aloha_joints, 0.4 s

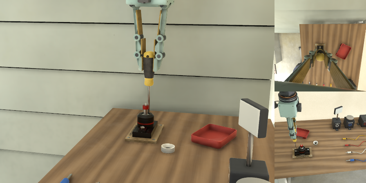R joints 30 41 87 0 52 158, 776 -428 1057, 0 0 -100, -14 -99 0, 30. Torso joints 161. Camera -237 -620 1234, 94 21 -25, 22 -98 0
[0.522, 0.719, 1.514, 0.004, 0.912, 2.762, 0.17, 0.161]

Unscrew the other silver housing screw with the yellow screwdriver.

[0.521, 0.714, 1.513, -0.001, 0.914, 2.764, 0.12, 0.161]
